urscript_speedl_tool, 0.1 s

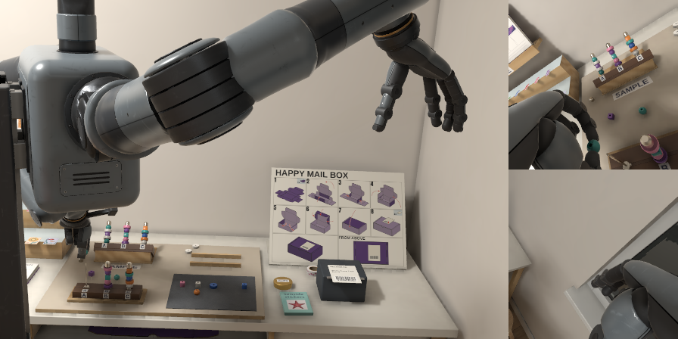R 252 176 894, 0 100 0, 92 0 40, 96, tips 17 -13 122, 29 106 123, 6 107 125, -18 107 121. L -403 656 1381, 1 100 -1, 29 -1 -96, 3, tips 16 -32 107, 25 -57 109, 6 -45 63, -14 -43 56. Base. Camera 782, 1 28 96, 100 -5 0

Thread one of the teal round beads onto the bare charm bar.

speedl(in_tool([0.000, 0.000, 0.000, 0.00, 0.00, 0.00]), a=5) # right
rq_move(0) # right
set_thumb([0.000, 0.000, 0.000]) # right
set_index([0.000, 0.000, 0.000]) # right
set_middle([0.000, 0.000, 0.000]) # right
set_ring([0.000, 0.000, 0.000]) # right
speedl(in_tool([0.006, 0.002, 0.043, 0.00, 0.00, 0.00]), a=5) # left
rq_move(255) # left
set_thumb([0.000, 0.000, 0.000]) # left
set_index([0.000, 0.000, 0.000]) # left
set_middle([0.000, 0.000, 0.000]) # left
set_ring([0.000, 0.000, 0.000]) # left
set_base([0.000, 0.000, 0.00])
